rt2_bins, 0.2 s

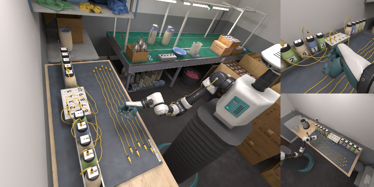R 596 -343 183, 65 22 -73, 45 -88 13, 9, tips 17 30 106, 18 65 108, 7 43 74, -10 40 66, -21 39 59. Base. Camera 925 28 870, -54 -49 -68, -79 58 21

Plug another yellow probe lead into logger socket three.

0 129 163 113 124 140 167 230 128 128 128 128 128 128 128 128 128 128 128 128 128 128 128 128 128 128
